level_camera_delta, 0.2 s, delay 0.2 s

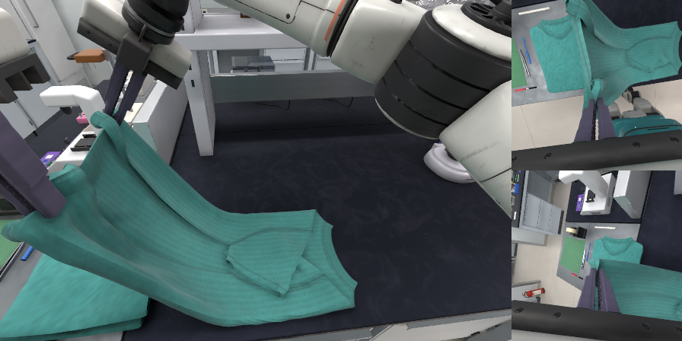R -246 182 354, -62 78 3, 78 61 13, 6. L -226 180 154, 0 100 0, 100 0 8, 6. Base. Head -3 41. Camera 1379, 0 66 75, 100 0 0

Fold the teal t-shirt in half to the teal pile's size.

R492499500499499504499 L492497499500500500499 B500500500 E500500
